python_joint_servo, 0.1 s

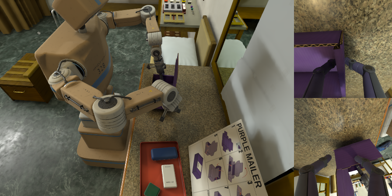R joints 107 41 -105 87 -56 31 -11, 470 -187 107, 2 55 -84, -92 34 20, 61, tips 0 -38 146, 0 39 146. L joints 103 11 -106 96 -71 -8 82, 449 108 20, 26 -4 -97, 6 100 -3, 2, tips 0 9 143, 0 -10 144. Torso joints 378. Base. Camera 411 -737 785, -6 66 -75, 100 9 0
right.servo_j([1.875, 0.708, -1.830, 1.515, -0.985, 0.540, -0.184])
right.gripper.move(0.061)
right.move_thumb(0.000, -0.038, 0.146)
right.move_index(0.000, 0.039, 0.146)
left.servo_j([1.790, 0.193, -1.854, 1.674, -1.238, -0.133, 1.423])
left.gripper.move(0.002)
left.move_thumb(0.000, 0.009, 0.143)
left.move_index(0.000, -0.010, 0.144)
torso.move(0.378)
base.move(0.000, 0.000, 0.000)

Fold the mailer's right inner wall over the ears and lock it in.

right.servo_j([1.845, 0.684, -1.764, 1.545, -1.018, 0.487, 0.074])
right.move_thumb(0.000, -0.039, 0.146)
right.move_index(0.000, 0.039, 0.147)
left.servo_j([1.788, 0.190, -1.854, 1.672, -1.234, -0.135, 1.422])
left.gripper.move(0.000)
left.move_thumb(0.000, -0.015, 0.129)
left.move_index(0.000, 0.024, 0.122)
